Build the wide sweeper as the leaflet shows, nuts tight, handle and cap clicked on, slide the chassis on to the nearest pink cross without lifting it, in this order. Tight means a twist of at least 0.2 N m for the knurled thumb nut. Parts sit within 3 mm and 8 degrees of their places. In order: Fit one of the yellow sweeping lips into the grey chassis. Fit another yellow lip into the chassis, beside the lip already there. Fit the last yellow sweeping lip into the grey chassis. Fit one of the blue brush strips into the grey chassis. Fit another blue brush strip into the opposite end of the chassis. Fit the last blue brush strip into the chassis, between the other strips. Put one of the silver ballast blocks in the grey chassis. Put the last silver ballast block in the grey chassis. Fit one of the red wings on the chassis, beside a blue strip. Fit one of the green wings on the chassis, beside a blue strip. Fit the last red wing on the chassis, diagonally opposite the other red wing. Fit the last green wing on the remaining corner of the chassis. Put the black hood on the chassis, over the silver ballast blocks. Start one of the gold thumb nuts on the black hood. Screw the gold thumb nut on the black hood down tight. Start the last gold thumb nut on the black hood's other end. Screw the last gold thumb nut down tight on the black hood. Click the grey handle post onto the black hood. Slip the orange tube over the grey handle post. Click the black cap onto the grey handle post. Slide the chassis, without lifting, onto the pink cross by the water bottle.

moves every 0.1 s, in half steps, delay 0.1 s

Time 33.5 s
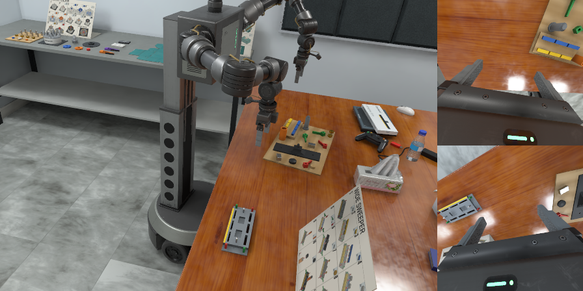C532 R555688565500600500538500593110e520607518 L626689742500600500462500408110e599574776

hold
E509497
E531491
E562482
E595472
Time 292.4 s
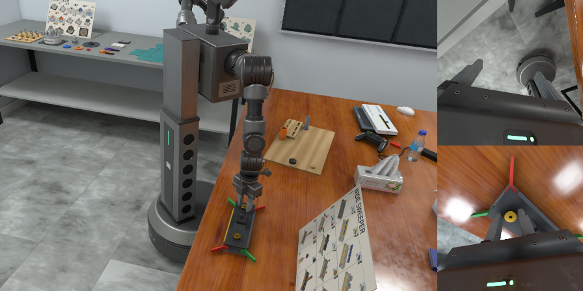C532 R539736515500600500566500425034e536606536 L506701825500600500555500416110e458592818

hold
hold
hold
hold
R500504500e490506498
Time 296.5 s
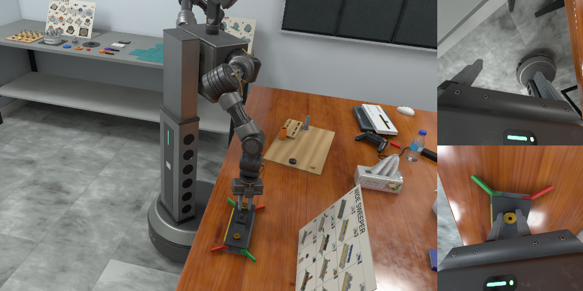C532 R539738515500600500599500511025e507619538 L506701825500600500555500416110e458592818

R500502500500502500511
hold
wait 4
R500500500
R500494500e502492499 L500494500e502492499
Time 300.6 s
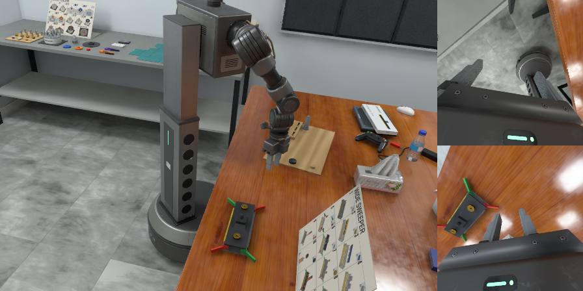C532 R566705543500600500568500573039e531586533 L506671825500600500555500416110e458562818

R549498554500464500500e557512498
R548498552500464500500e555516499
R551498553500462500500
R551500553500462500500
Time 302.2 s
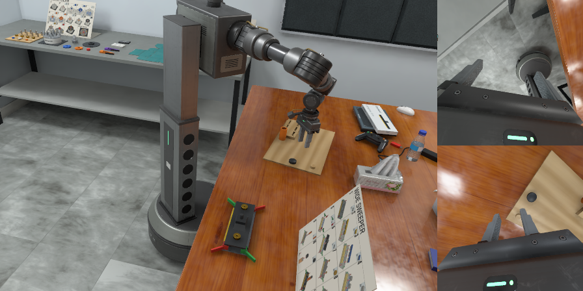C532 R607706593500600500459500591042e589606546 L506671825500600500555500416110e458562818

R527502567500462500500
R523504569500462500500
R523504569500462500500
R521504568500462500500
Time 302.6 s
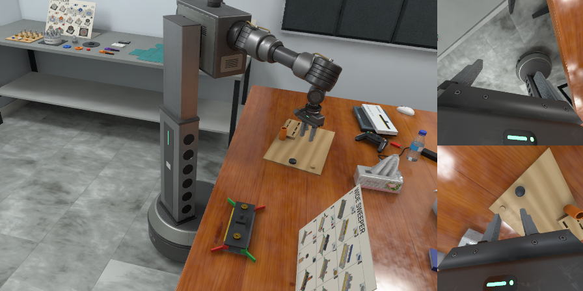C532 R612706605500600500438500579042e598611553 L506671825500600500555500416110e458562818

R520504571500462500500
R519504569500464500500e553518561
R520504571500464500500
R519504569500462500500
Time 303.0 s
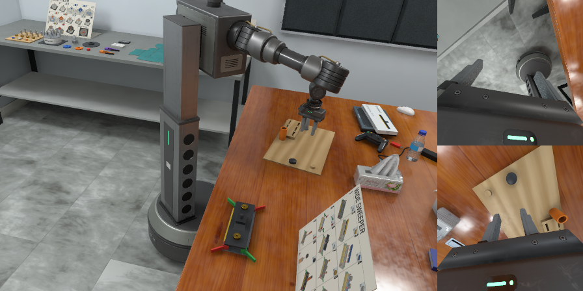C532 R617707622500600500417500556042e612618568 L506671825500600500555500416110e458562818

R519506569500462500500e546506569
R520506571500462500500e547494575
R520504571500464500500e545482576
R520504571500464500500e539490577
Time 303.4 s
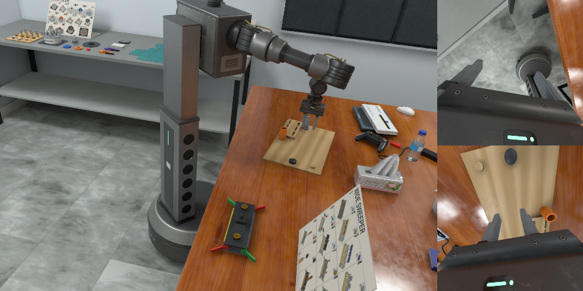C532 R621709637499600500405499530042e622617584 L506671825500600500555500416110e458562818

R519504569499462498500e531498567
R519506569502462499500e525504568
R519506569502462499500
R519508569500464500500
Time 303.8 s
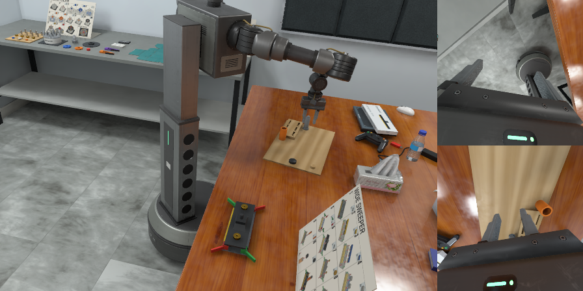C532 R625710651500600500400500505042e627617595 L506671825500600500555500417110e458562818

R519508569500464500500
R519508569500462500500
R519506569500462500500
R517506570502462499500
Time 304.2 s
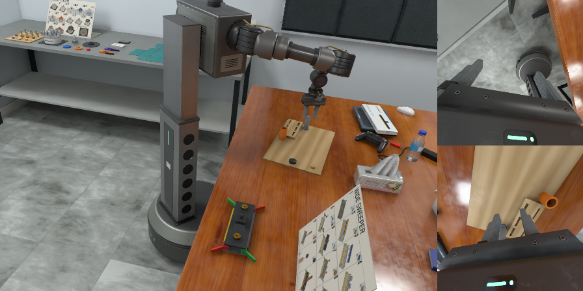C532 R630712667499600499404499474042e631619614 L506671825500600500555500416110e458562818

R519508569501464497500
R519510569499464498500
R518508572500462500500
R520508571502464499500
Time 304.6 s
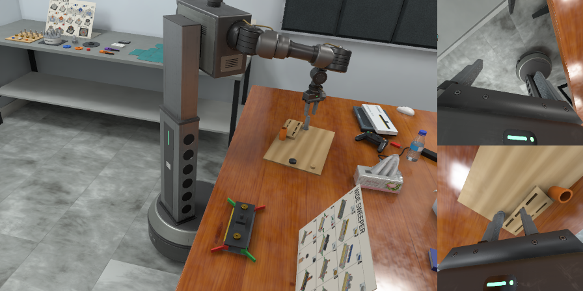C532 R634714682500600499415499448042e632620630 L506671825500600500555500416110e458562818

R518508563502466499500
R515508553500470500500
R508514534500482500500e494500541
R505518520501490497500
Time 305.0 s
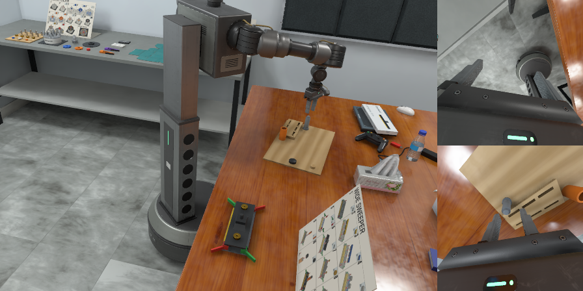C532 R637716695499600499429499429042e630620642 L506671825500600500555500416110e458562818

R503514505
hold
R500500500
L500500500
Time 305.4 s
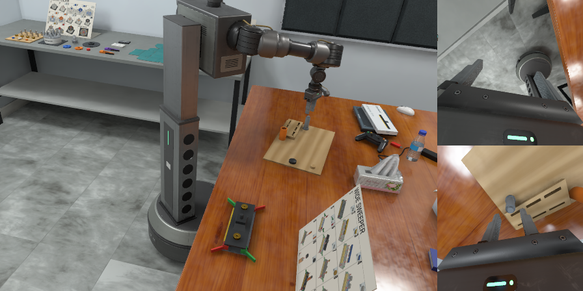C532 R638718697501600500431500427042e630621644 L506671825500600500555500416110e458562818

hold
hold
R501514497
R501528497
